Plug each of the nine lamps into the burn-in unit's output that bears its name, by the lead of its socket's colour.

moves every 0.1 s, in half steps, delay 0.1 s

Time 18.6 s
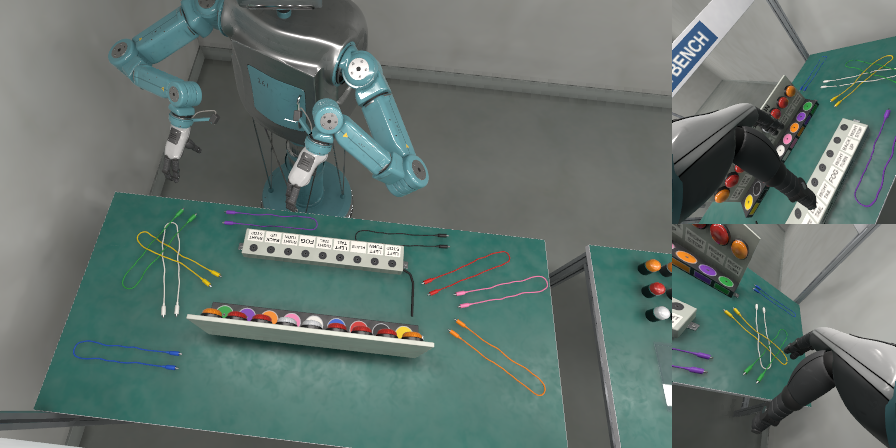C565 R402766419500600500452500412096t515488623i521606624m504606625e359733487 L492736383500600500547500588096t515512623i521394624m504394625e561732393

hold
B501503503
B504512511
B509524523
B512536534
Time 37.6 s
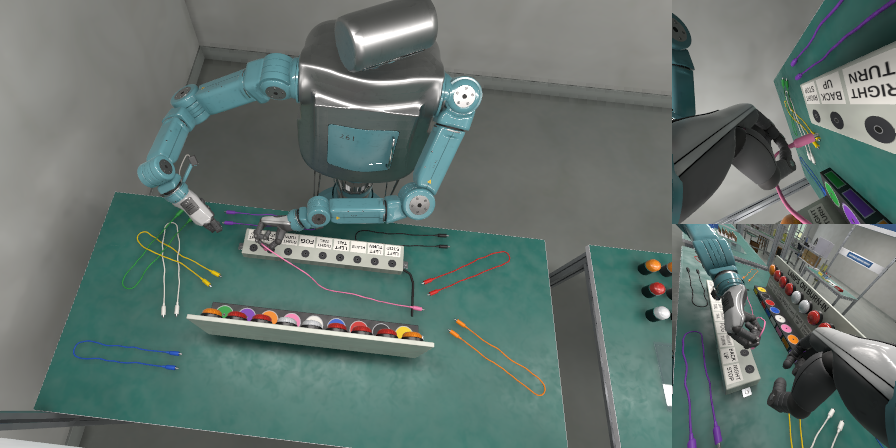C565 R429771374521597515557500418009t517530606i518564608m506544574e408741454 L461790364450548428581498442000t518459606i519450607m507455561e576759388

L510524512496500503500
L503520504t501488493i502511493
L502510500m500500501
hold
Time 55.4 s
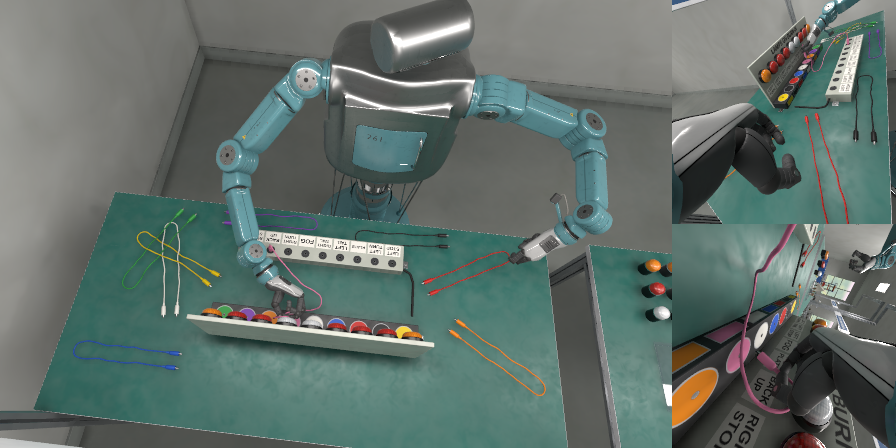C565 R485794308502547412600501504000t518539607i519550608m507546562e444750414 L646772356482597519572500570009t518471606i518435608m506457574e686728432

R500502500
hold
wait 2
R500502502491500508500
R502504502484500515500
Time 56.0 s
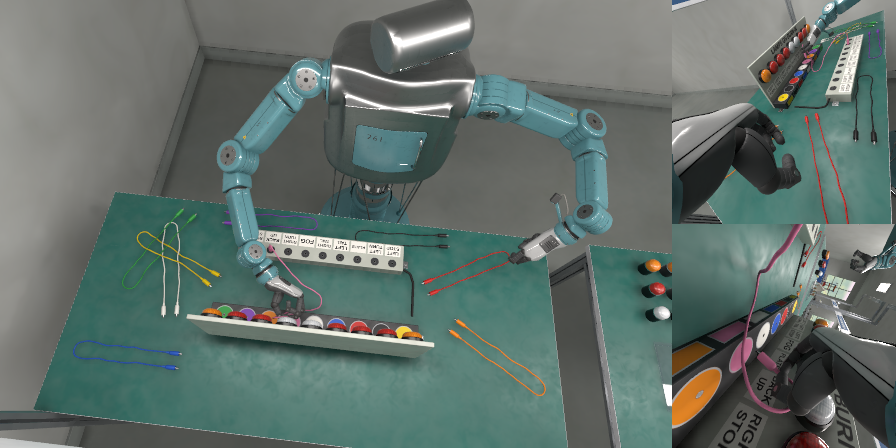C565 R484794308502547412600502503000t518539607i519550608m507546562e444750415 L646772356482597519572500570009t518471606i518435608m506457574e686728432

R503506504483500517500
R505506503483500517500
R503506504483500517500
R503506504483500517500
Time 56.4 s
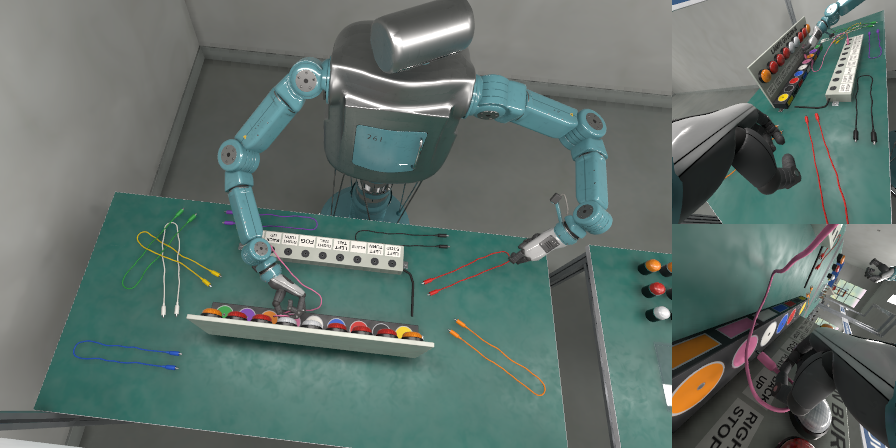C565 R485795308497535406599515502000t518539607i519550608m507546562e445752417 L646772356482597519572500570009t518471606i518435608m506457574e686728432

R502506502482500515500
R504504501484498513500
R502504502490498510500
hold
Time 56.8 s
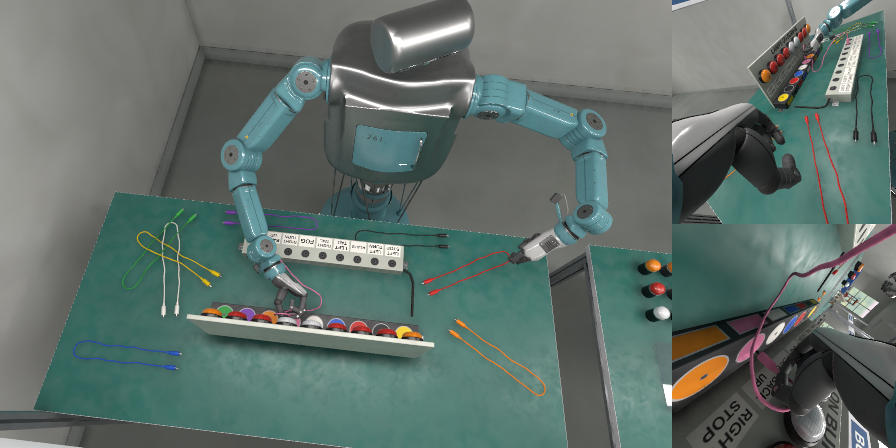C565 R485796308495523403597525501000t518539607i519550608m507546562e446755419 L646772356482597519572500570009t518471606i518435608m506457574e686728432

R500500500498500502500
hold
hold
hold
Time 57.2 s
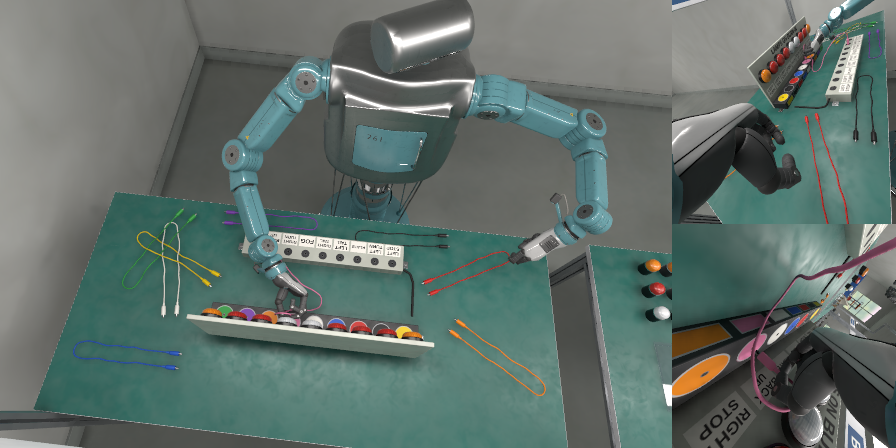C565 R485796308494522403596527501000t518539607i519550608m507546562e446755419 L646772356482597519572500570009t518471606i518435608m506457574e686728432

hold
R500502500502500500500
R500504498504500499500
R500508498504500499500
R502510500
R502512502
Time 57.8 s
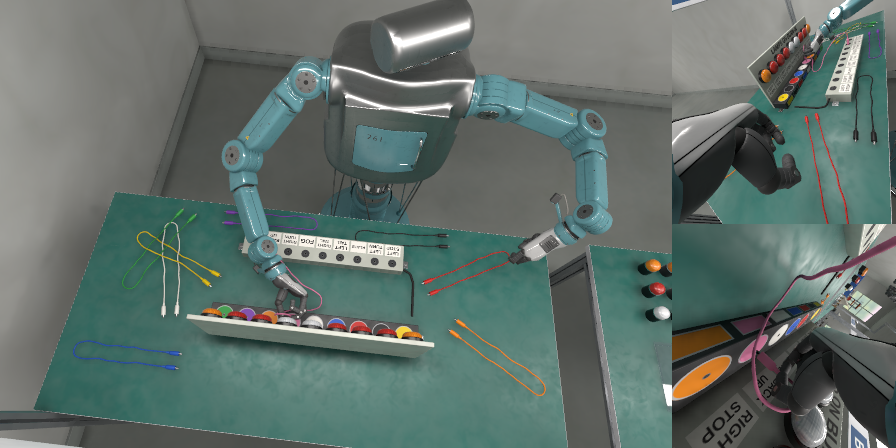C565 R486797308495524403596526501000t518539607i519550608m507546562e446755419 L646772356482597519572500570009t518471606i518435608m506457574e686728432

R500512500
R500512498
R500514498t501514491i503487491
R500516500t502517489i504485489
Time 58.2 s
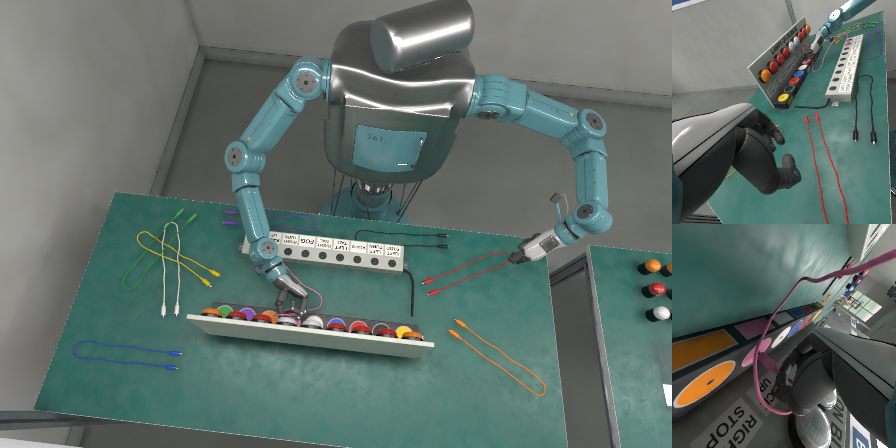C565 R486799308495524403596527501000t518539607i519550608m507546562e448757419 L646772356482597519572500570009t518471606i518435608m506457574e686728432

R500518500t502519487i504483487
R500520502t503521485i505482485
R500520502t503523483i505480483
R500522502t504525481i506478481
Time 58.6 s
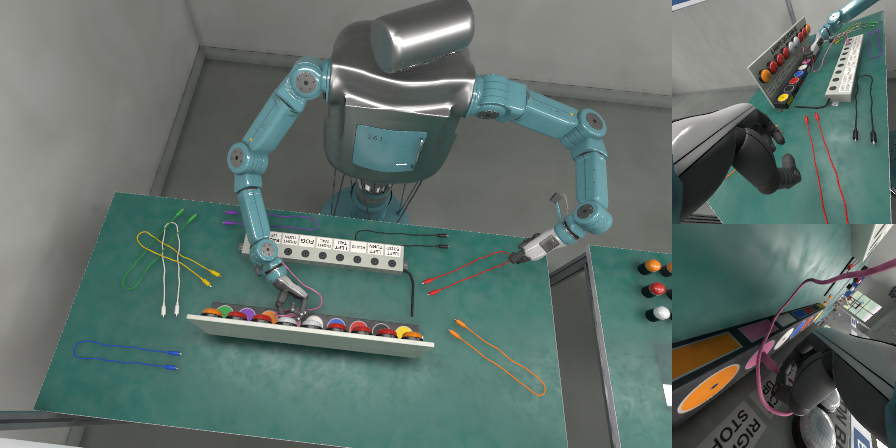C565 R486800307494524403596526501000t518539606i519550607m507546562e450758419 L646772356482597519572500570009t518471606i518435608m506457574e686728432

R500526502e517518503
R500530502e519518505
R498532502e517516503
R498532502e515514504
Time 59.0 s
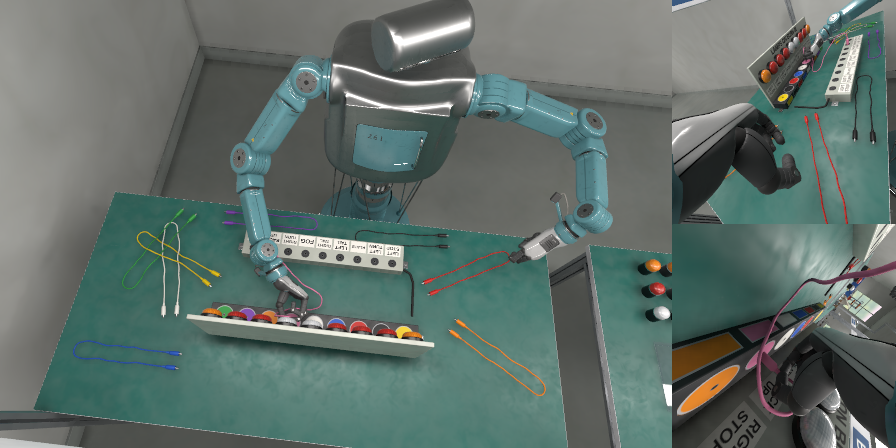C565 R486800307494523403596527501000t518539606i519550607m507546562e451760419 L646772357482597518572500570009t518471606i518435608m506457574e686728432

Re513514504
hold
hold
R500516502t503522484i505481484m500499501
